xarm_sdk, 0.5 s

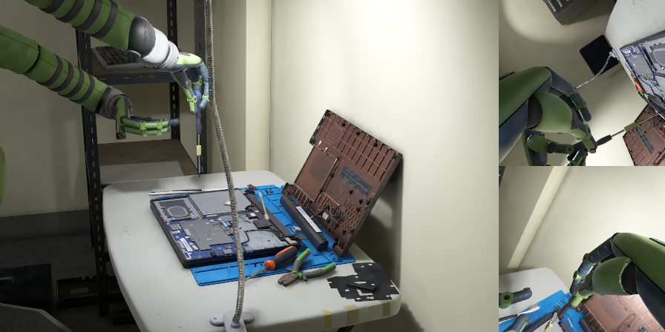R 626 -217 248, 29 20 -94, 75 56 35, 1, tips 17 33 147, 24 48 142, 6 50 141. L 569 -176 200, 84 -54 0, 54 84 1, 27, tips 15 -20 147, 23 -62 144, 7 -62 144. Camera 354 -1687 597, 25 92 -31, 97 -26 0
right.set_servo_cartesian([626.4, -217.0, 248.0, 159.3, 1.0, 126.3])
right.set_gripper_position(7)
right.move_thumb(17.5, 33.0, 146.5)
right.move_index(24.1, 47.8, 141.6)
right.move_middle(5.7, 50.0, 141.2)
left.set_servo_cartesian([568.9, -176.3, 199.9, 97.8, 89.7, 65.4])
left.set_gripper_position(191)
left.move_thumb(15.0, -20.4, 146.6)
left.move_index(22.7, -61.7, 143.9)
left.move_middle(6.7, -62.1, 143.8)

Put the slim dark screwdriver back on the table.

right.set_servo_cartesian([625.1, -217.8, 247.6, 159.4, 0.7, 126.4])
right.set_gripper_position(0)
right.move_thumb(17.4, 47.2, 145.3)
right.move_index(21.0, 37.9, 136.8)
right.move_middle(5.7, 43.2, 138.0)
left.set_servo_cartesian([616.6, -206.3, 199.8, 101.6, 89.6, 69.3])
left.set_gripper_position(192)
left.move_thumb(15.2, -19.7, 146.3)
left.move_middle(6.6, -61.6, 143.8)
